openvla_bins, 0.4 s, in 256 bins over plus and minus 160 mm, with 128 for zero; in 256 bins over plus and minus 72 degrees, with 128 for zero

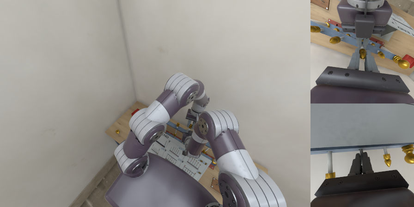R 234 201 760, 20 -17 96, -97 -19 17, 9. L 237 148 720, -4 75 67, -93 -27 26, 20. Base. Camera 973, 0 -66 -76

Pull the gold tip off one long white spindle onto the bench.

128 128 128 128 128 128 74 69 120 136 129 126 125 0 128 128 128
